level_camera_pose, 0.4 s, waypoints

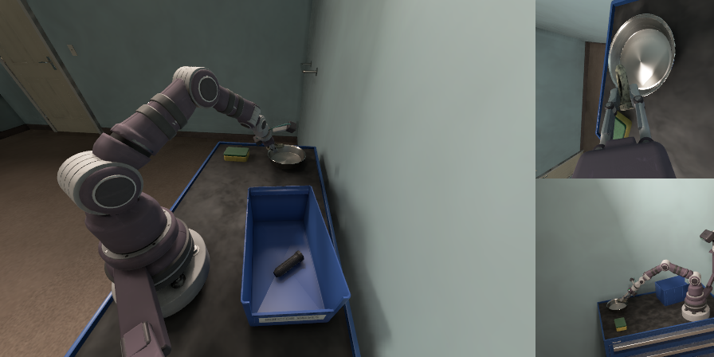R 19 305 579, 26 70 66, 36 56 -74, 16. Camera 399, 0 62 79, 100 0 0
R505576395526570566536556426016

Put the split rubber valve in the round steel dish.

R513582400540567562570521432000
